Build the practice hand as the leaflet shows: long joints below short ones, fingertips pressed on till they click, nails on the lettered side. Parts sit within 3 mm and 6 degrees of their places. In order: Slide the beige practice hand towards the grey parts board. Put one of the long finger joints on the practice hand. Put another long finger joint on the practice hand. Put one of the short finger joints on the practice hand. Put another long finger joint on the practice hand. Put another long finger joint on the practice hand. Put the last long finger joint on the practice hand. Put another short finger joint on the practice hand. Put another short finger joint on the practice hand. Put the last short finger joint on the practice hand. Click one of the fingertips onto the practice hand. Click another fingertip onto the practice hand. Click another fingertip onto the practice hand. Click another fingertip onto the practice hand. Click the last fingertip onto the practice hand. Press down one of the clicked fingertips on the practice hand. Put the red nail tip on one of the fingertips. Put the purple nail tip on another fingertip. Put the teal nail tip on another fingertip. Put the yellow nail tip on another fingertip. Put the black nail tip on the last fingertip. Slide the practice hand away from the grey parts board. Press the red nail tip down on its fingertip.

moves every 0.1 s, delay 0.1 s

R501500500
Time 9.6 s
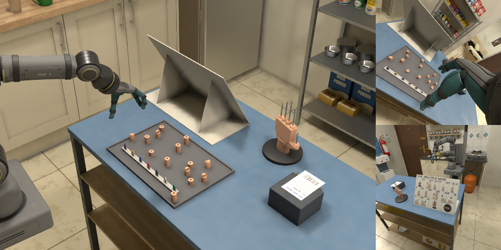C537 R453708548500600500582500557081t513490603i518589604m503590605e359658506

R501497500
R501490500e500491500
R501481500e500482500
R500475500e500474500
R500476500e500473500
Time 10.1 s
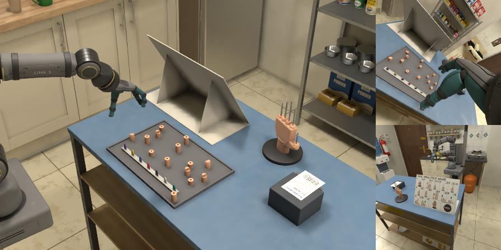C537 R453706548500600500582500557081t513490603i518589604m503590605e359657506

R501482500e500479500
R501490500
hold
hold
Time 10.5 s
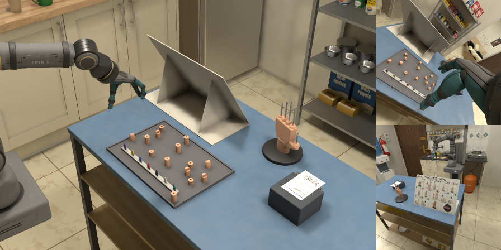C537 R453699548500600500582500557081t513490603i518589604m503590605e359649506

hold
hold
B501504500
B502510501
B503517502
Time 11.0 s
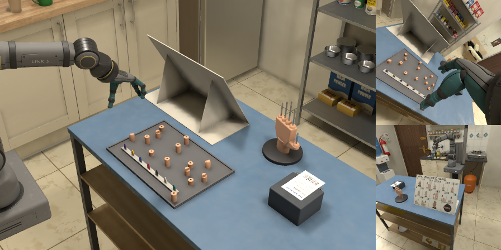C537 R453699548500600500582500557081t513490603i518589604m503590605e359649506

B504525502
B506532503
B507538504
B508544504
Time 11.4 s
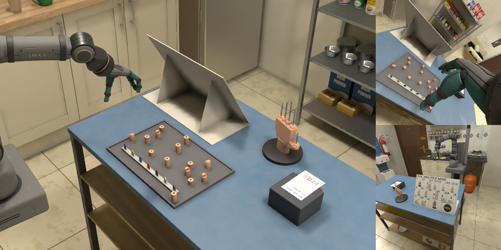C537 R448699558500600500582500558081t513490603i518589604m503590605e355649516

B509550504
B510555505
B511559506
B512563506
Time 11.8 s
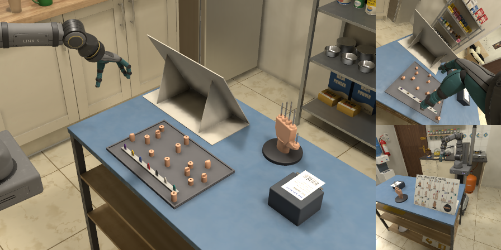C537 R439699579500600500581500559081t513490603i518589604m503590605e346649535

B512566506
B512569507
B513570507
B513571506
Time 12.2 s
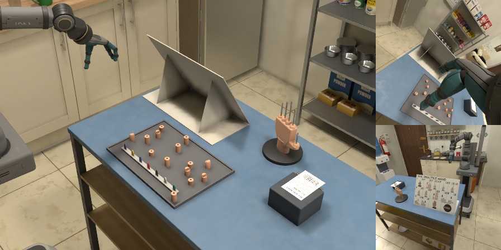C537 R425699607500600500580500560081t513490603i518589604m503590605e333649562

B513571506
B513571507
B512569507
B512566506
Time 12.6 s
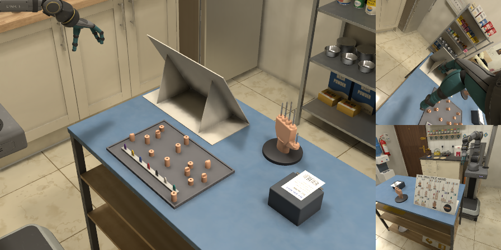C537 R410699638500600500579500562081t513490603i518589604m503590605e319649590

B512563506
B511560506
B510556505
B509551504
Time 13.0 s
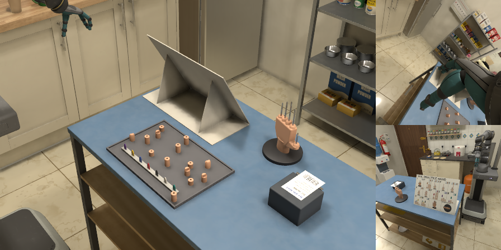C537 R396699665500600500577500563081t513490603i518589604m503590605e305649615

B508545504
B507538504
B506532503
B505526503
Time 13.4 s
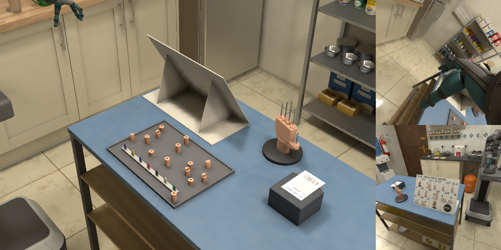C537 R385699684500600500577500564081t513490603i518589604m503590605e295649633

B503519502
B502511501
hold
hold
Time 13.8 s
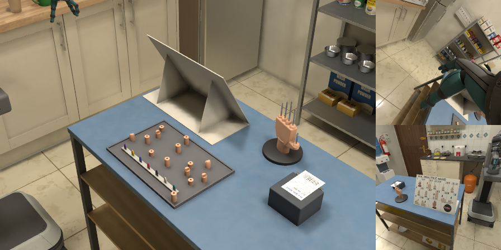C537 R380699692500600500576500565081t513490603i518589604m503590605e291649640

hold
hold
hold
B503500500
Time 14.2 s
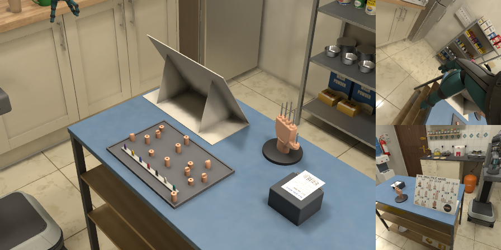C537 R380699692500600500576500565081t513490603i518589604m503590605e291649641

B510500500
B520499500
B530499500
B539499500
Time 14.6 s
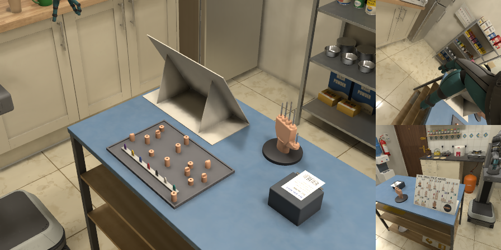C537 R383699694500600500576500565081t513490603i518589604m503590605e294649643

B546499500
B553498500
B559498500
B564498500
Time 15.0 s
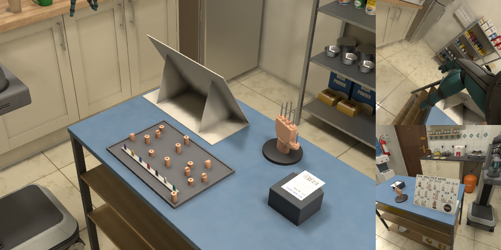C537 R399699706500600500576500565081t513490603i518589604m503590605e310649655

B567498500
B569498500
B568498501
B566498501
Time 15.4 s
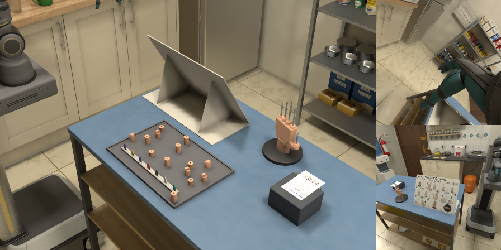C537 R421699724500600500576500565081t513490603i518589604m503590605e332649673

B563498500
B559499500
B553499500
B546499500
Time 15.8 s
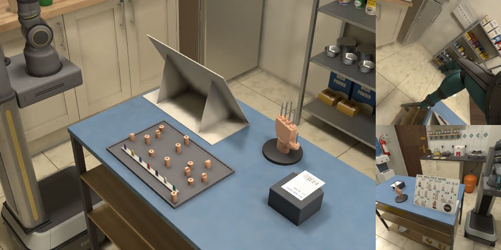C537 R443699742500600500576500565081t513490603i518589604m503590605e353649690

B537499500
B528499500
B518499500
B509500500
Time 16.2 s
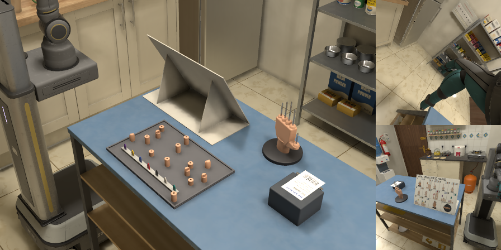C537 R456699753500600500576500565081t513490603i518589604m503590605e367649701

hold
hold
hold
hold
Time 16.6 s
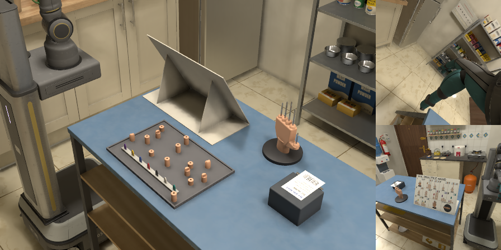C537 R457699754500600500576500565081t513490603i518589604m503590605e368649702

R504500498500502500500
R506499495499505500500
R512499489498510501500
R518498483497516501500
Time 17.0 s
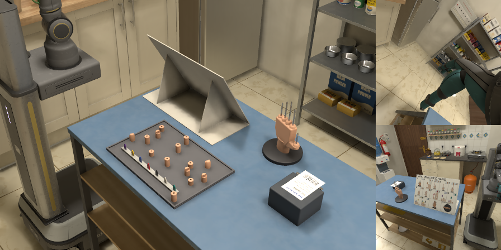C537 R458699753500600500578500562081t513490603i518589604m503590605e368649703

R524498475495522502500
R529498469494528502500
R531498463493531502500
R532498459493534501500
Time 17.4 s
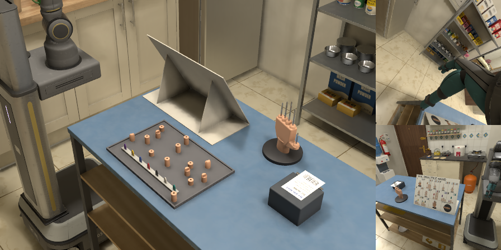C537 R466698745497600495591505542081t513490603i518589604m503590605e371649704

R531498456493535501500
R530498454493535501500
R528499453492535502500
R526500451492536502500
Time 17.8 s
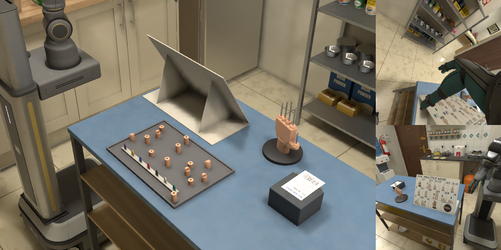C537 R475698731492599490599509506081t513490603i518589604m503590605e377650707

R524500451492536502500
R522500450492535501500
R520501449492535502500
R518502448492535502500
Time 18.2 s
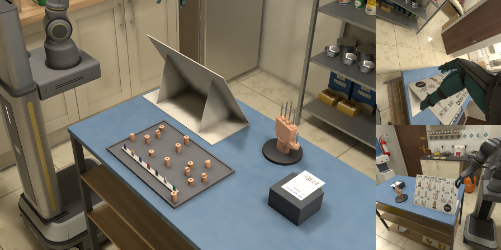C537 R482698716485598486594510467081t513490603i518589604m503590605e386652709

R516502448492535502500
R514502448492535502500
R511503447492535502500
R509503447492535502500
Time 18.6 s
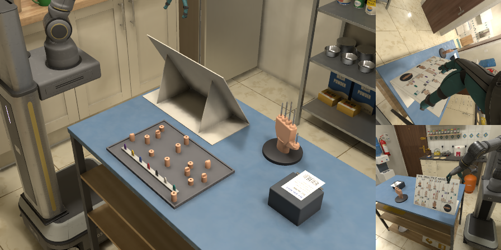C537 R487698699477596486574508433081t513490603i518589604m503590605e397656712

R506504450493533502500
R504504453493530501500
R502503460494526501500
R501503468495521501500
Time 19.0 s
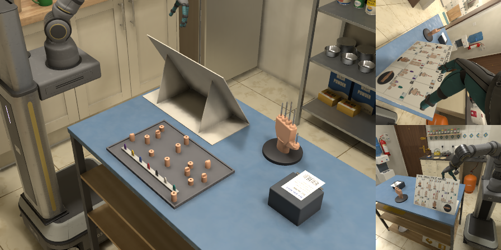C537 R489700683470595488546503411081t513490603i518589604m503590605e409663712

R500502477497515501500
R499502484498510501500
hold
R500500496499503500500
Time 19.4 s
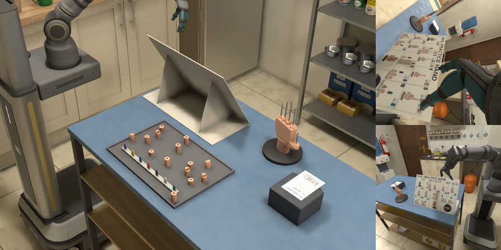C537 R488700676468594491530501405081t513490603i518589604m503590605e416669710

hold
hold
R500500500
hold
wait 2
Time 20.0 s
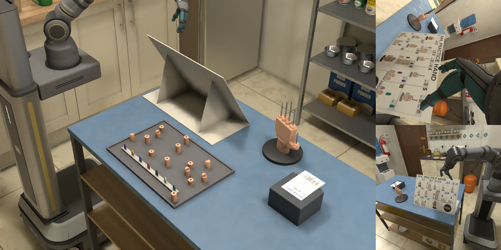C537 R488700675468594490528500404081t513490603i518589604m503590605e417670709

R499501503500498500500
R497502506501496500500
R495504513502493500500
R492506521502489500500
R489509530503484499500
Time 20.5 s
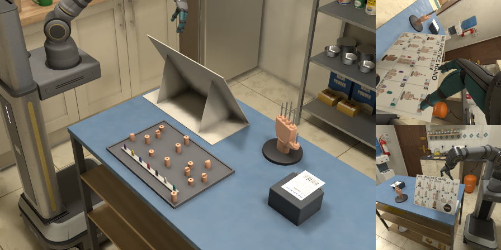C537 R488701677468594490532501405081t513490603i518589604m503590605e415668710

R486511536504480499500
R484514541505477498500
R484515543505476498500
R483516545505475499500
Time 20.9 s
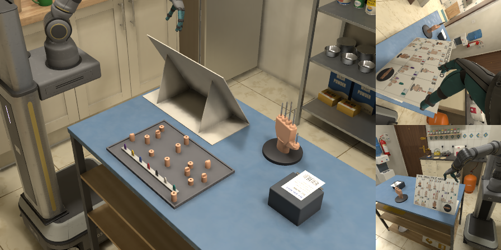C537 R484704687471595487549504413081t513490603i518589604m503590605e404660712

R483516544505475499500
R483516545506475499500
R483516544506475499500
R483516545506475499500
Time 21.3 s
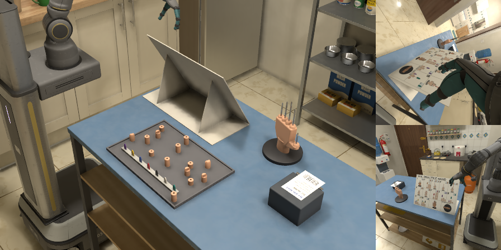C537 R479709701476596485571507430081t513490603i518589604m503590605e392654712

R483517544505475499500
R483517544505475498500
R483517544506475498500
R483517544506475499500
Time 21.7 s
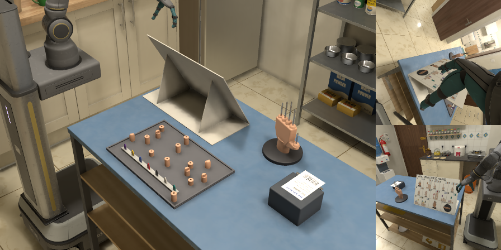C537 R474715715482597485588509452081t513490603i518589604m503590605e384651710

R484518543506475499500
R484518543505475499500
R484518543505475499500
R483518543505475499500
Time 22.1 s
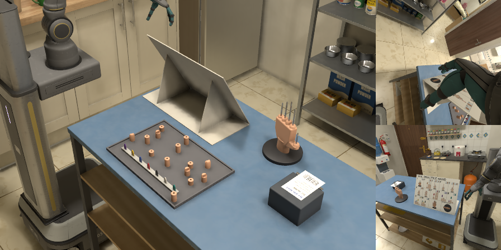C537 R469721728487598486597509479081t513490603i518589604m503590605e379650708

R484518543506475499500
R484519543506475499500
R484519543506475498500
R484519542506475498500
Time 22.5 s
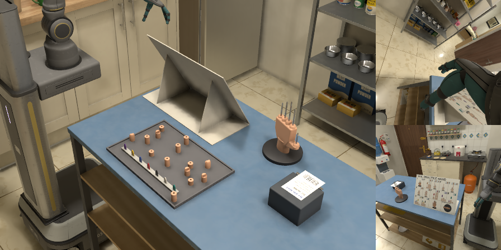C537 R463726742492599489599509506081t513490603i518589604m503590605e377650708

R484519542506475498500
R484519542505475499500
R484519542505475499500
R485519540505477499500
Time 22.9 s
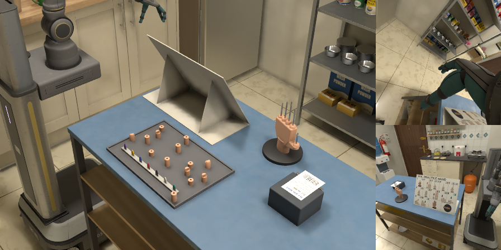C537 R458732756497600493594506534081t513490603i518589604m503590605e377650709

R487518536505478499500
R489515531505481499500
R491513525504485499500
R493509518503489499500
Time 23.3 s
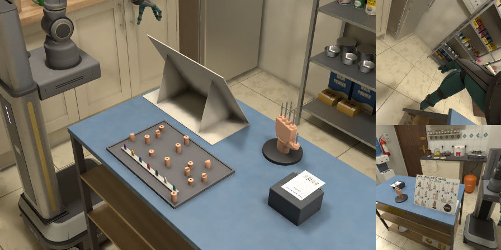C537 R454738768499600497583503556081t513490603i518589604m503590605e380651712

R495506512502493499500
R498503507
R499502504501498500500
hold
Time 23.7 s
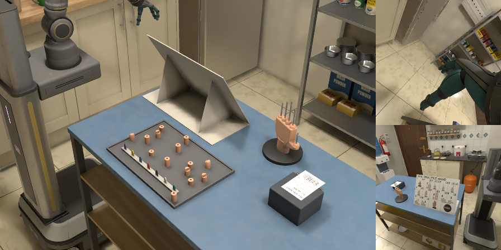C537 R452741773500600500577500564081t513490603i518589604m503590605e382651713

hold
hold
hold
hold
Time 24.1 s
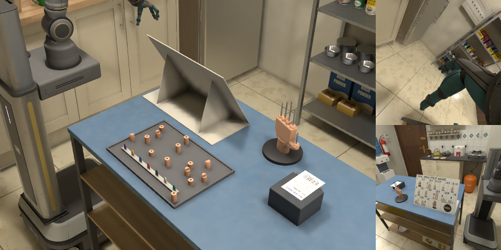C537 R452741773500600500577500564081t513490603i518589604m503590605e382651713

B495500500
B486500500
B476500500
B467500500
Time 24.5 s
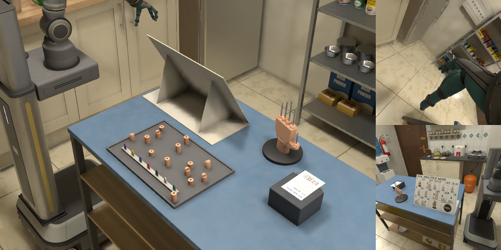C537 R449741771500600500577500564081t513490603i518589604m503590605e380651712

B458499500
B450499500
B444500500
B439500500
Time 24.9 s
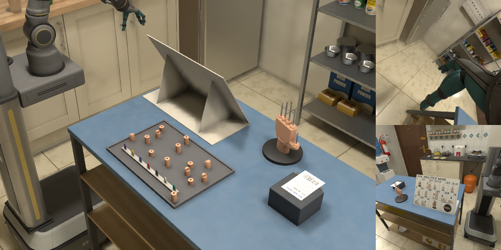C537 R435741758500600500577500564081t513490603i518589604m503590605e367651700

B434499500
B432499500
B432499500
B432499500
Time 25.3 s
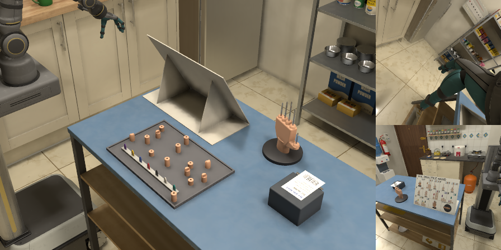C537 R413741739500600500577500564081t513490603i518589604m503590605e346651682

R501500500 B434500500
B438500500
B444500500
B451499500
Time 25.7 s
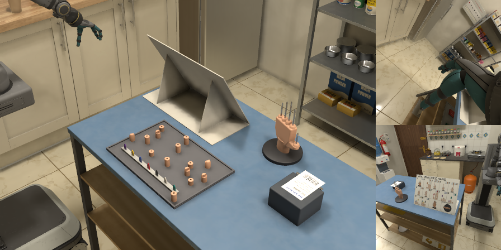C537 R391741721500600500577500564081t513490603i518589604m503590605e324651663

B458499500
B466500500
B475500500
B485500500
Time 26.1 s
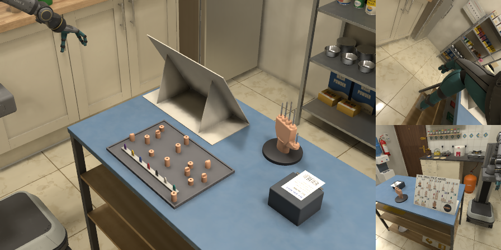C537 R379741710500600500577500564081t513490603i518589604m503590605e310651651

B495499500
B500497500
B501492500
B500487500
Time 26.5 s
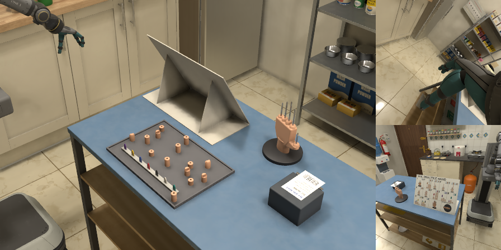C537 R378741708500600500577500564081t513490603i518589604m503590605e308651648

B500482500
B500478500
B501473500
B501468500
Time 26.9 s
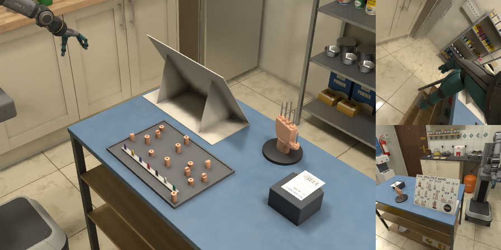C537 R383741701500600500577500564081t513490603i518589604m503590605e312651642

B500463500
B500459500
B500455500
B500451500
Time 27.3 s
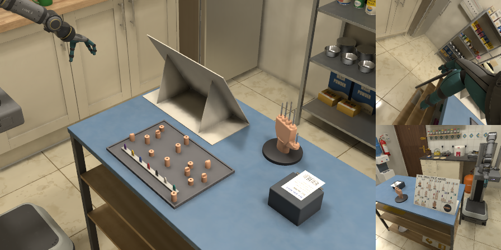C537 R394741689500600500577500564081t513490603i518589604m503590605e323651631

B500448500
B501444500
B501441500
B500438501
